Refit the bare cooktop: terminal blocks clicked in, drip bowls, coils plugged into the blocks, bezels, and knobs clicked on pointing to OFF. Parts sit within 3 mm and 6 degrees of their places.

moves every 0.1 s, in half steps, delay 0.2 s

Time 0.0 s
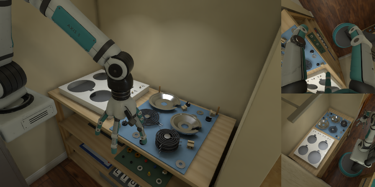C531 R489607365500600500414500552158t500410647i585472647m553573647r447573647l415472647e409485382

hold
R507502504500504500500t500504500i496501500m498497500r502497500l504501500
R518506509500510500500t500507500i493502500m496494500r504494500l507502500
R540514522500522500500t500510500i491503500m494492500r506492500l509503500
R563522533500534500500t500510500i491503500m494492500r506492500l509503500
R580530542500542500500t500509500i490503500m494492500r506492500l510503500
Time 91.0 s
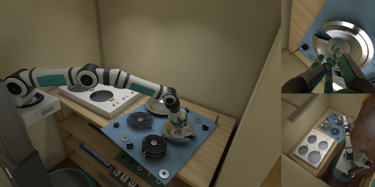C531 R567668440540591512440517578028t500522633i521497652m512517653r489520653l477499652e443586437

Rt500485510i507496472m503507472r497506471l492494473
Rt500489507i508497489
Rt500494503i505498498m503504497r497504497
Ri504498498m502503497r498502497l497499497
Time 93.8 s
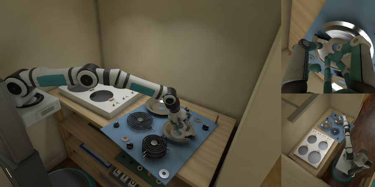C531 R567668440540591512440517578020t500462646i526492608m505504643r492508644l474492609e443586437

hold
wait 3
R499516502
R501536502500498500500
R499550502
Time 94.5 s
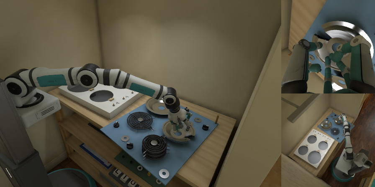C531 R567668440540591512440517578025t500461647i526492608m507508646r492510647l474492609e443586437

R498546499
R498532499
R496516499
R495506496
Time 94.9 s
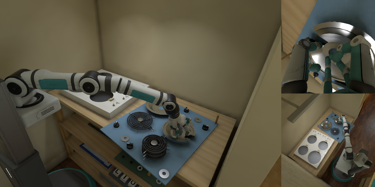C531 R568679440540591512439516578025t500461647i526492608m507508646r492510647l474492609e444596437

R494506492
R495508490
R495508490
R494508492r502500500
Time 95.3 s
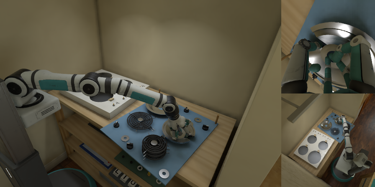C531 R568680439540591511439517578025t500461647i525492608m507508646r492510647l474492609e444598437

R495506494r501500500
R495504496m499500501
R497504497
hold
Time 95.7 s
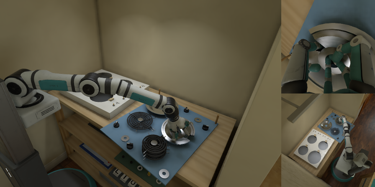C531 R567682438540591511440517578025t500461647i525492608m506508646r493510647l474492609e444598436

Rm500501501
Rr501499499
Rm500502500r502498499
hold
hold
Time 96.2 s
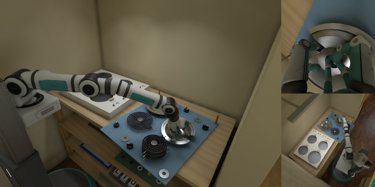C531 R567682438540591511440517578025t500461647i525492607m506508647r492510647l474492609e444599436

Rm500500499r500499500
hold
Rm500501500
Rt500508500m500501501
Rt500514504m501502502r501499499
Rt500517502r501499498
Rt500521498m501503502
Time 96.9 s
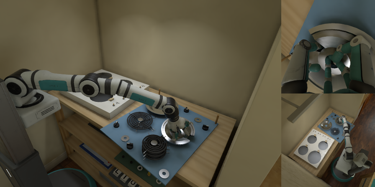C531 R567682438540591511440517578022t500465647i525492607m506508646r493510647l474492609e444599436

Rt500526492r501498497
Rt500528489m499500500r500495497
Rt500530486m498495497r499489497
Rt500528486m496489493r497482495
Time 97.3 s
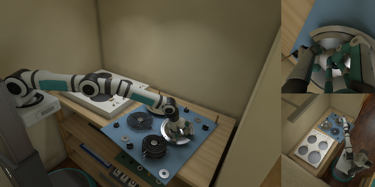C531 R568681438540591511440517578019t500479651i524492607m508513649r495516647l474492609e444599436

hold
hold
Rr496489497
R493500502r495483494
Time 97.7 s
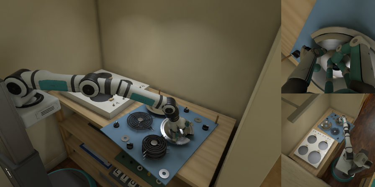C531 R568681437540591511439517578017t500483650i524492607m507514649r495517649l474492609e444599436

R493488502r495479491
R496476501r497477489
R496462501r499475488
R486454506m498489495r500474487
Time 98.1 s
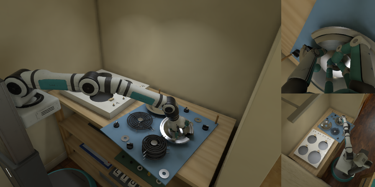C531 R567680438540591511439517578016t500484650i525492607m507514648r495516648l474492609e444596436

R467454520499498502500r499494499
R451456534r499489497
R431466545496498505500r499488496
R416476553496496507500m500488495r499483494
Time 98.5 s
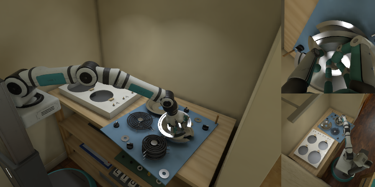C531 R563671441539591512439517577014t500485650i525492607m505514648r493514648l474492608e442583437

R405484562496496507500r499480491
R397488568495496509500r500477489
R392490571495496511500
R392492571495496509500
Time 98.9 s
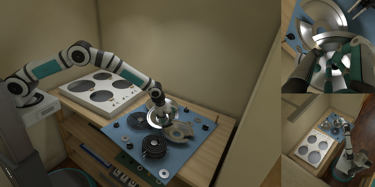C531 R545667453535593509436517575014t500485650i525492607m505514648r493513648l475492608e435561443

R392492573495496509500
R392490573493496510500
R394490571493496510500
R394492571495496509500
